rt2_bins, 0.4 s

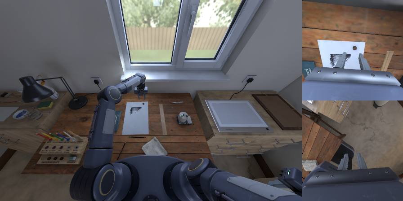R 36 -472 284, 0 0 -100, -76 -64 0, 27. L 658 84 89, -1 1 -100, 0 -100 -1, 39. Base. Head 0 50. Camera 49 -1 781, 64 0 -77, 0 -100 0

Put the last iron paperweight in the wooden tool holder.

0 128 128 128 128 128 128 192 129 125 124 127 128 128 165 128 128 128 128 128
